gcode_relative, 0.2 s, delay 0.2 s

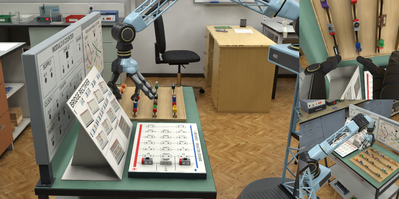R 862 -120 103, -1 0 -100, -89 46 1, 45, tips 0 -36 176, 30 122 159, 0 33 178, -30 125 157. Camera 1096 1321 630, -22 -91 -35, -97 23 -1

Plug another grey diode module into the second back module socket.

G91 G1 X8.2 Y-38.5 Z-7.5 A0.0 B-0.2 C3.4 S45.8
